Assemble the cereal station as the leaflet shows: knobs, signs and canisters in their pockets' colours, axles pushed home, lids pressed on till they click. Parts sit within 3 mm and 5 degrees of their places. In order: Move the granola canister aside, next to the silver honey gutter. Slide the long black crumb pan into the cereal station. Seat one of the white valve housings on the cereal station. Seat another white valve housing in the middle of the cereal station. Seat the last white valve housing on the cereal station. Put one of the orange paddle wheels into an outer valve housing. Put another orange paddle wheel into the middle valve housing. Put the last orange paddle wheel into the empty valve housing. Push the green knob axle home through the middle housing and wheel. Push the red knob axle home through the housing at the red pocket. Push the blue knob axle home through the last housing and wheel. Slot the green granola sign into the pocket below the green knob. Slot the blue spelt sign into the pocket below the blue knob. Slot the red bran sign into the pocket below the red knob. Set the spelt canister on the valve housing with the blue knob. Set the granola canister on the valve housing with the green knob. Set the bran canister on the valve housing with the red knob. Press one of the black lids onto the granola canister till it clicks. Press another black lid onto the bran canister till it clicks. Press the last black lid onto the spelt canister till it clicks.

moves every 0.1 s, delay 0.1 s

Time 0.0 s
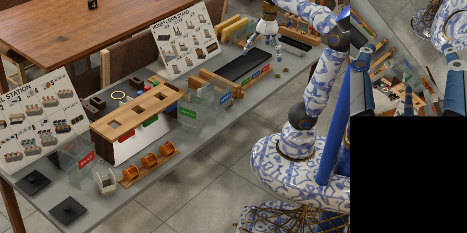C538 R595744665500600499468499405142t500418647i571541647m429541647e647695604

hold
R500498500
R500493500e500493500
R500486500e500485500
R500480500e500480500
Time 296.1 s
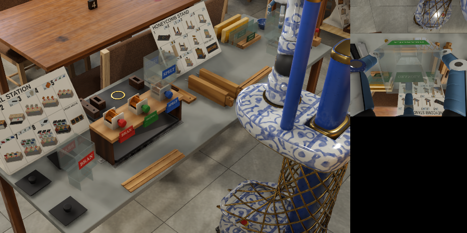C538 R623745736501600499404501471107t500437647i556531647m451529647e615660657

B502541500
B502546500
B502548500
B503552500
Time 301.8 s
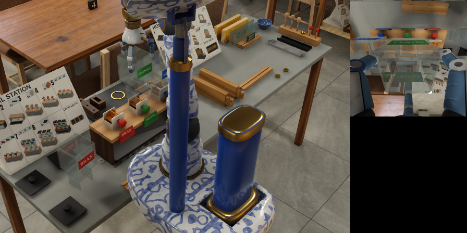C538 R464739634501600499404501471107t500436647i555531647m450528647e503661564

R501500501
R501502503500500501500
R501502504
R501502503499500501500t501527499i468472495m521483497
R501502503
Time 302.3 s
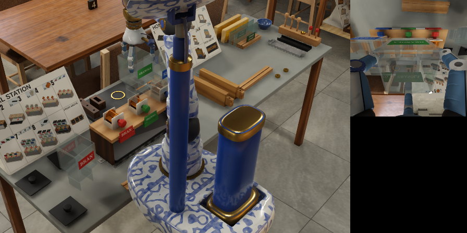C538 R465740635500600499404500470107t500436647i555531647m450528647e503662565

R501502503
R501503502500500501500
R500504501
R500504500
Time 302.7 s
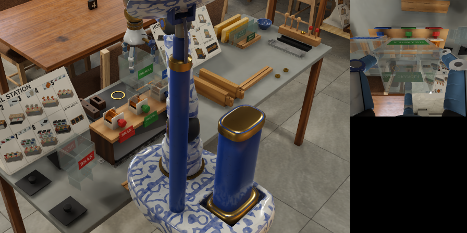C538 R465742636499600498404498471107t500436646i555531647m450528647e503662566

R500504500
R500505500
R500505500
R500505500
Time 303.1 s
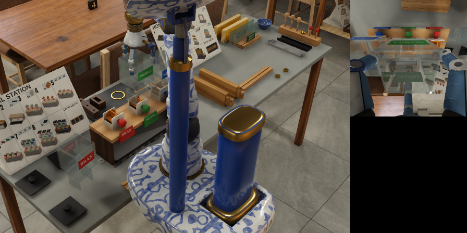C538 R465744636499600498404498471107t500436646i555531647m450528647e503662567

R500504500
R500504500t501527500i468471495m520484497
R500505500
R501505499
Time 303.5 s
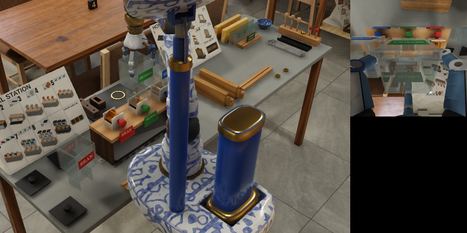C538 R465746636499600498404498471107t500436647i555530647m450528647e503663567

R501504500t501528499m520485497
R500504500
R500505500
R500504500
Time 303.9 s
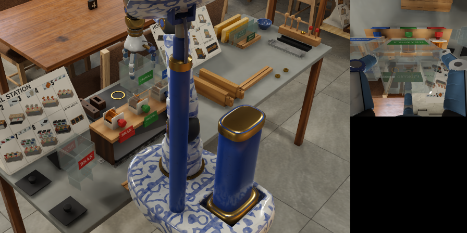C538 R465749636499600498404498471107t500435647i555530647m450527647e503663568

R500504500
R500505500
R500505500
R500504500t501528499i470471494
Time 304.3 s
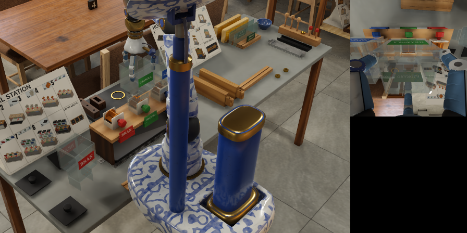C538 R465751636499600498404498471107t500435647i555530647m450527647e503663568

R500504500
R500505500
R500505500
R501505500
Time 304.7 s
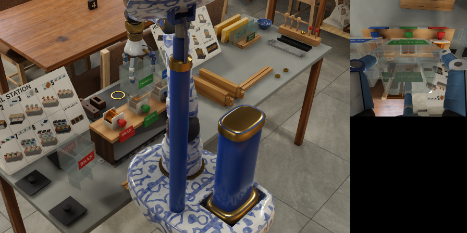C538 R465753636499600498404498471107t500435647i555530647m450527647e502663569

R501504499
R500504500
R500504500t501528500i470471495m519486498
R500505500t501528500
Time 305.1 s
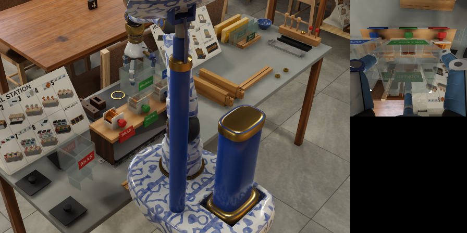C538 R465756636499600498404499471107t500435647i555530647m450527647e502664570

R500504500t501528500
R500502500t501528500
Rt501528500
Rt501528500m518486498
Rt501528499
R500499500t501528499
Rt501528500
Rt501528500
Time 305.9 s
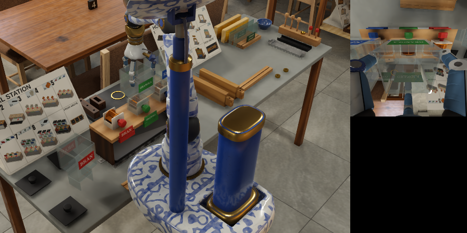C538 R465757636499600498404499471108t500435647i555530647m450528647e502664570

Rt501528500
R500500500t501524500i473475496m515488498
Rt501510501i489490501m506495500
Rt500499500i501500500m499500500
Rt500499500i501500500m499500500
Rt500498500i501500500m499501500
Rt500498500i501500500m498501500
Rt500496500i504502500m496503500
Rt500493500i508505500m490506500
Rt500496500m491506500
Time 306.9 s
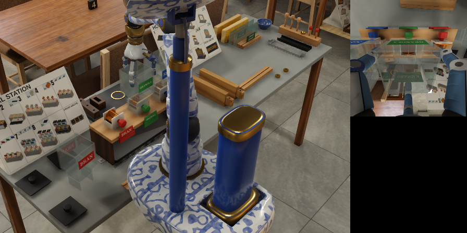C538 R465757636499600499404499471117t500430646i559533647m446530647e502664570

Rt500499500i503503499
Ri498500499
hold
Rt500501500
hold
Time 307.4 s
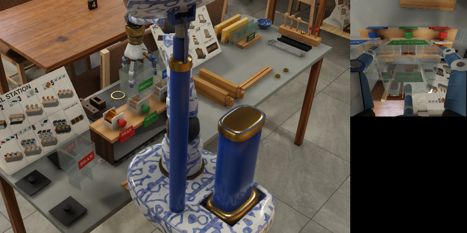C538 R465757636499600499404499471127t500428646i562536646m438535647e502664570

hold
R500489500t500498500i502501500m498502499
R500478499
R500471498
R497469495m499501500
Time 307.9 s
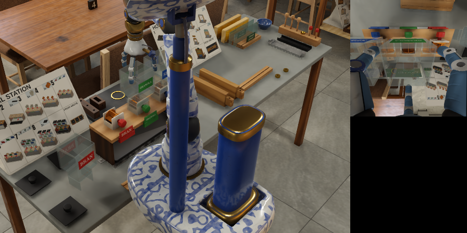C538 R465749635499600499404499471131t500426646i564537646m437537646e503663567

R490471486
R483478474
R473487461
R466497453499498500500
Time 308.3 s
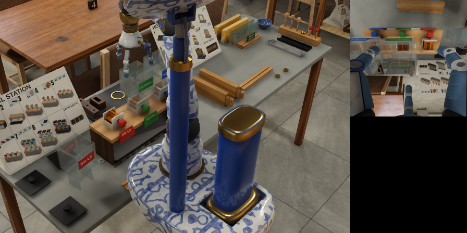C538 R458740625499600499404499471132t500426646i564537646m436537646e502660559

R462507450500497500500
R462515451500496500500
R461521451500495500500
R462524452500495500500
